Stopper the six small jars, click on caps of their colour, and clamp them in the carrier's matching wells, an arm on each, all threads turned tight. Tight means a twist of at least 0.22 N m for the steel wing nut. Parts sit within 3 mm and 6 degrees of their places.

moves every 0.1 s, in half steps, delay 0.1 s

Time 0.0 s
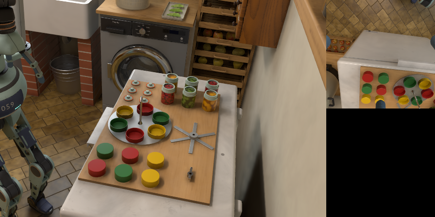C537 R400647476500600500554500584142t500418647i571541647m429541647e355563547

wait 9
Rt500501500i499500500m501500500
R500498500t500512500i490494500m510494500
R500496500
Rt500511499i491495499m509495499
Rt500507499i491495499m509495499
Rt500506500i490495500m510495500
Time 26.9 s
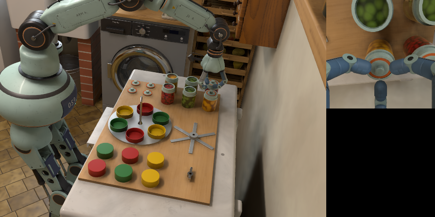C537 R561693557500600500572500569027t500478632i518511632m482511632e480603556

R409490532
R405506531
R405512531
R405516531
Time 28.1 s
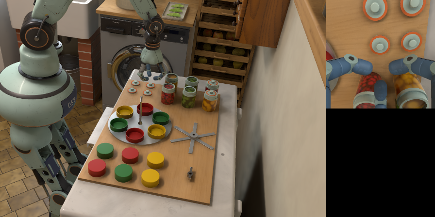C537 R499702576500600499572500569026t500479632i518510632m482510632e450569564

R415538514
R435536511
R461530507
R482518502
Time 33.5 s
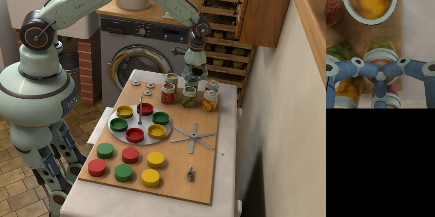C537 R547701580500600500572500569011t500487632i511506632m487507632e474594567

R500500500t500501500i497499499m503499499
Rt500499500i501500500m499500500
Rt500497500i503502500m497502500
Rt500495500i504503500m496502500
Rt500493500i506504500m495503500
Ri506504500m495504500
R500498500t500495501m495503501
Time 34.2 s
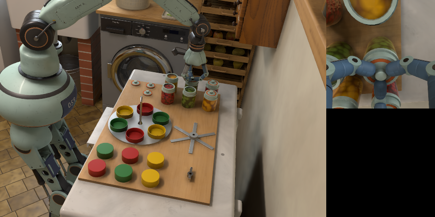C537 R547701580500600500572500569020t500482632i515508632m484509632e474594567

R498488500i501501501m498502501
R496472499500498500500t500499501m501499501
R476460495t500501500m502499500
R451456491500496500500
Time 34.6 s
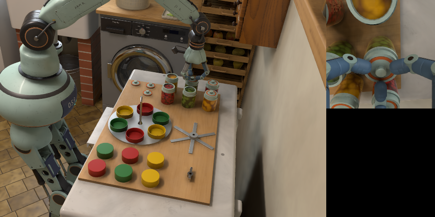C537 R547698580500600500572500569029t500478633i519511633m480511633e473592567

R426470491500494500500
R412492492t500501500
R406510494499496502500
R404520496499494502500
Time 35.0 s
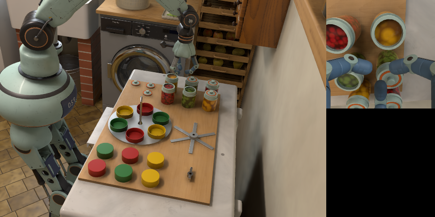C537 R532692578501600500570499572026t500479633i518511633m482511633e462579565

R409530497500494502500
R410540495500494502500
R418550493
R428558492500496500500
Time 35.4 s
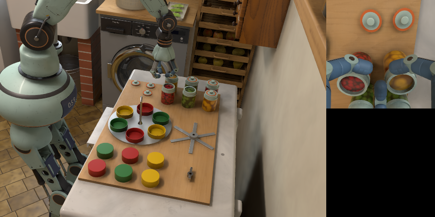C537 R512699577500600500566500575026t500480633i518511633m482511633e454572565

R449554492500496500500
R468544495
R485526497
hold
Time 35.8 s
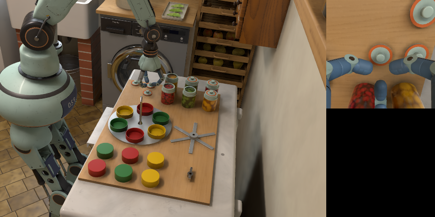C537 R499711576501600500565500576026t500480633i518511633m482511633e456573565

hold
R502520500
R501538498
R501538498
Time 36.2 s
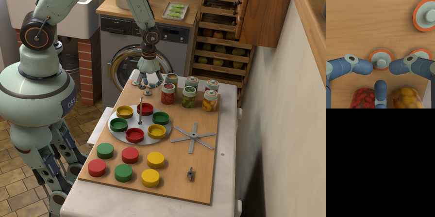C537 R499713576500600500565500576026t500480633i518511633m482511633e457574566

R500528500t500505500i495497500m504497500
R500516500
R500508500m504498500
R500504500t500504500i495497500m505498500
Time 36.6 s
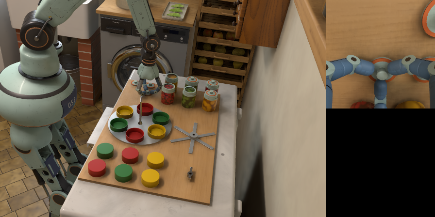C537 R499719575500600500565500576019t500483633i515509633m484509633e462578566

Ri499500500m504498500
Rt500504500m500501500
Rt500504500i501501500m499501500
Rt500499500i499500500m501500500
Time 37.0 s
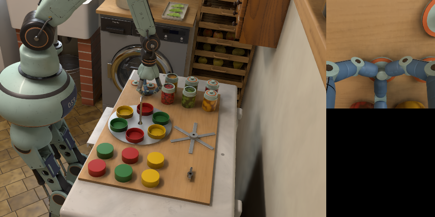C537 R499719575500600500565500576013t500488632i513508632m486508633e462578566

Rt500501499i496497498m505497498
R500500502t500503497i492495495m509495495
R501484504t500506496i490494493m510494493
R503462505i491495494m509495494
R514436509
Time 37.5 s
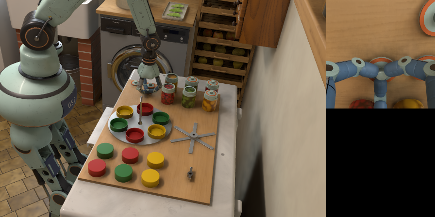C537 R500717576500600500565500576010t500488632i513506632m488506632e461578566

R527420510t500505497i491496495
R548418503
R566428493
R579446477500498502500
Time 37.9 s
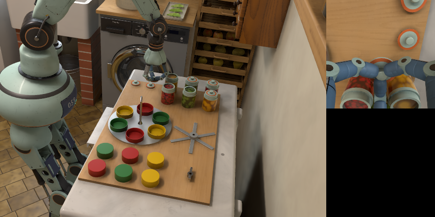C537 R508700577501600500565499576010t500488632i512506632m488506632e453571565

R584460466
R586476457
R587486451
R586492449
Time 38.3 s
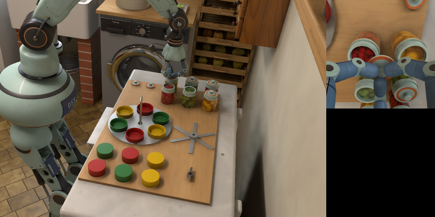C537 R526692569499600500564500577010t500489632i512506632m488506632e458574562

R583496452
R567502462
R543508475
R522506487
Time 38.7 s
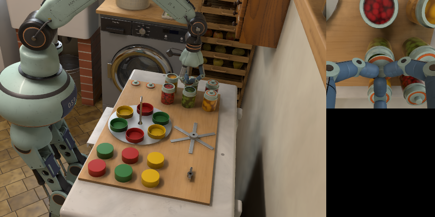C537 R542692560499600500564500577010t500489632i512507632m488506632e467584557

hold
hold
hold
hold
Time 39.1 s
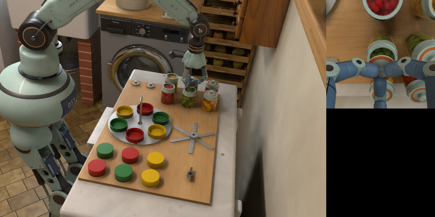C537 R544692559500600500564500577010t500489632i512507632m488506632e469586557

R500512502
R501522504
R500526502
R500522500
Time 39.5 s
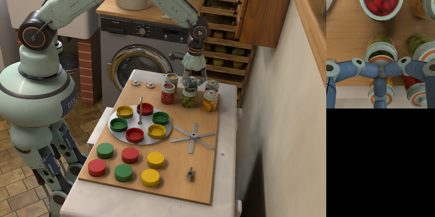C537 R544696559500600500564500577010t500489632i512507632m488506632e470587557

R500516500
R500512500i491496494m509497495
R500510500
R500510500
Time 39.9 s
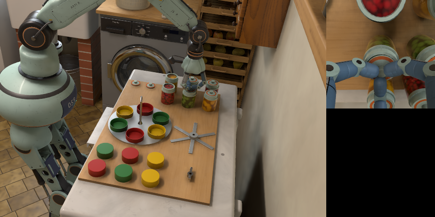C537 R544699559500600500564500577010t500489632i512507632m488506632e471589557

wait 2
Rt500503498i493497496m507498496
R500500500t500501500i498499499m502499499
Rt500499500i501501500m499501500
Rt500497500i503502500m497502500
Rt500494500i505503500m495503500
Rt500492500i506504500m494504500
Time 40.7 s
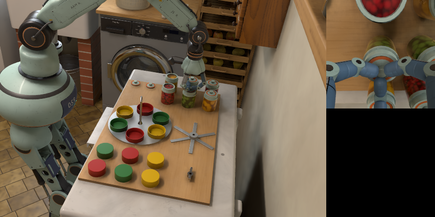C537 R544700559500600500564500577011t500488632i513507632m488507632e471589557

Ri504502500m496502500
hold
R500496500t500499501
R497484503
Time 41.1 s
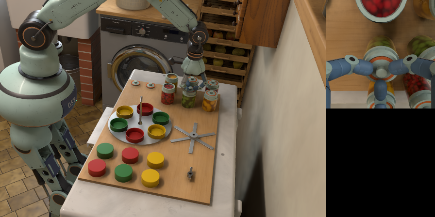C537 R544700559500600500564500577025t500480632i518510632m482510632e472589557

R490470509
R465466525
R438470543
R420484554
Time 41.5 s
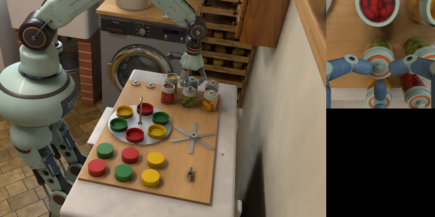C537 R541695561500600500564500577025t500480633i518510632m482510632e468584558

R414500555
R412512556
R414518553
R414526551
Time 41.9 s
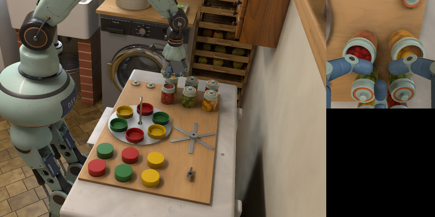C537 R522694573501600500564500577025t500480633i518510632m482510632e457574563

R413534549
R416536547
R416536547
R417538548
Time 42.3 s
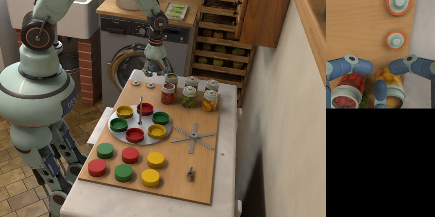C537 R503700584500600500564500577025t500480633i518510632m482510632e451570568

R420540546
R442536534
R464530521
R481518509
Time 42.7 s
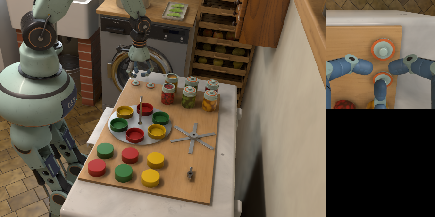C537 R487709594500600500564500577025t500480633i518510632m482510632e449570575

R494506501500502500500
hold
hold
R503520497
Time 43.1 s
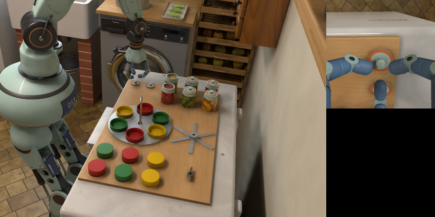C537 R484711595500600500565500576025t500480633i518510632m482510632e450571576

R505536497
R503536497
R500528500t500505500i496498501m504498501
R500518500
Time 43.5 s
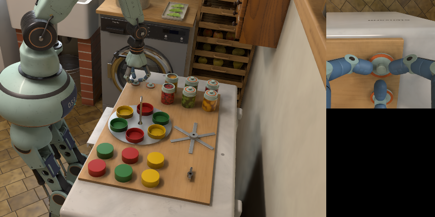C537 R485717594500600500565500576025t500480633i518510632m482510632e454574577

R500508500t500505500i496498500m504498500
Rt500504500i495498500m505498500
Rt500504500i495498500m505498500
R500502500t500504500i496498500m500501500
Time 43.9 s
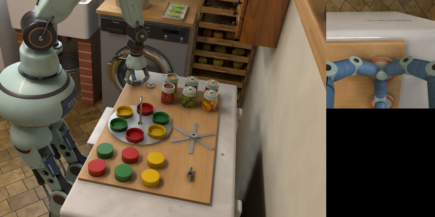C537 R485719594500600500565500576015t500486633i514508633m486508633e456576578

Rt500500499i498499499m502499499
Rt500502497i495497496m505497496
Rt500504496i492495494m509495494
R500500498t500506496i491495493m510495493
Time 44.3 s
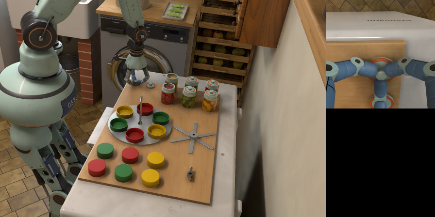C537 R485719594500600500565500576012t500487632i512507632m487507632e456576578

R503486497i491496495
R512468497m509496495
R535450492
R556440485t500505497
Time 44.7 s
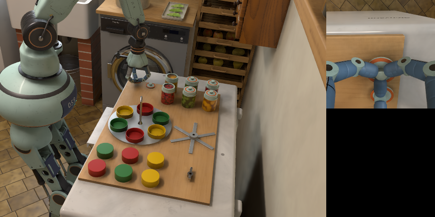C537 R487714594500600500565500576010t500488632i512506632m488506632e454574577

R568436482
R573436481
R577444480
R584452480
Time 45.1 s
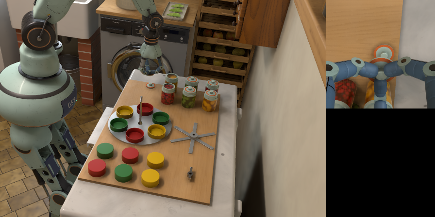C537 R502701590500600500565500576010t500488632i512507632m488506632e451570571

R589460477
R587470477
R570482481
R546494487
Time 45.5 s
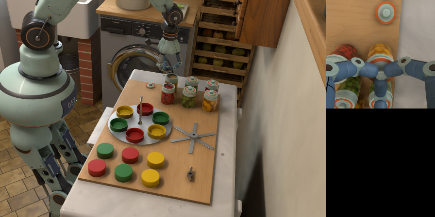C537 R521693585500600500565500576010t500488632i512506632m488506632e456573568

R525498494
hold
R500500500
hold
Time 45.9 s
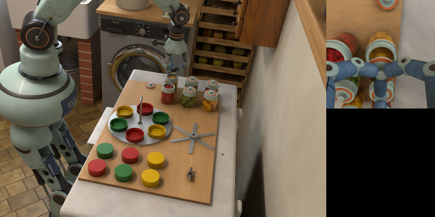C537 R526692584500600500565500576010t500488632i512506632m488506632e459576568

hold
R500516502
R499532502
R498534500
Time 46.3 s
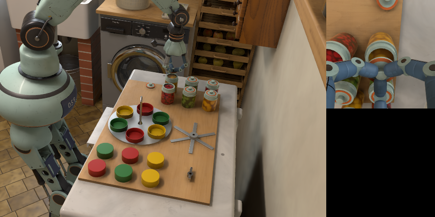C537 R526695584500600500565500576010t500488632i512506632m488506632e460577568

R500524500
R500516500
R498512500
R500510500
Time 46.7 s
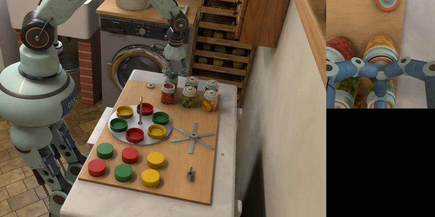C537 R525700584500600500565500576010t500488632i512506632m488506632e462579569

R500510500
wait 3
Rt500502498i495498497m505498497
R500500500t500501500i499500500m501500500
Rt500498500i502501500m498501500
Rt500496500i504502500m497502500
Rt500493500i505503500m495503500
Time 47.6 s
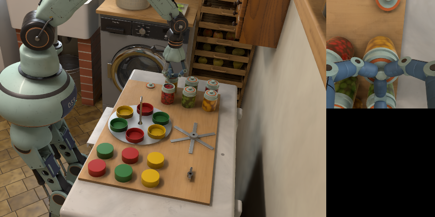C537 R525701584500600500565500576012t500487632i513507632m487507632e463580569

Rt500494500i505503500m495504500
Ri505503501m495504501
R500498500500498500500t500498501i504503501m496503501
R498484500
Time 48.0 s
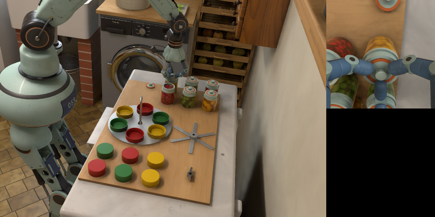C537 R525701584500600500565500576025t500480632i518510632m482510632e463580569

R491470504500496500500i500501500m500499500
R471462515500488500500i498499500m502499500
R448468525500482500500
R429496529500478502500
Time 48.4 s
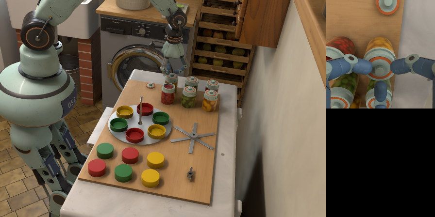C537 R523695585501600500561500579028t500479633i519511633m481511633e458576569

R421528529500476502500
R430556519500476500500
R447570509500476500500
R466566504500482502500
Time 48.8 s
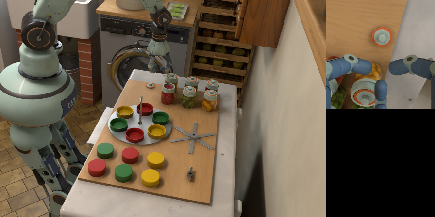C537 R507700591501600500546500589026t500479633i518511633m482511633e453572571

R484548502500490502500
R494526499500496500500
hold
R500500500
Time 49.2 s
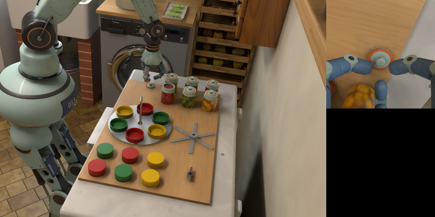C537 R502711591500600500538500593026t500479633i518510633m482511633e457576574

hold
R502504500
R502518500
R501534498
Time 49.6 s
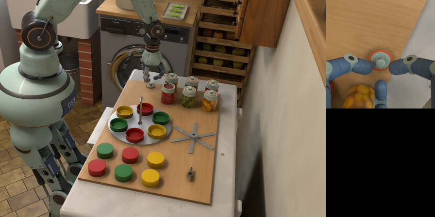C537 R502711591500600500538500593026t500479633i518510633m482511633e457576574

R501536498
R502528500t500505500i496497500m504497500
R500518500
R500508500i496497500m504497500
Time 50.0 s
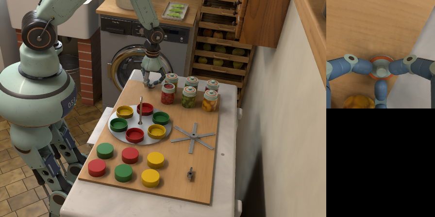C537 R502718591500600500538500593024t500480633i517510633m483510633e462580575

Rt500504500i495498500m505497500
R500502500t500504500i495498500
Rt500504500i499500500m500500499
Rt500504500
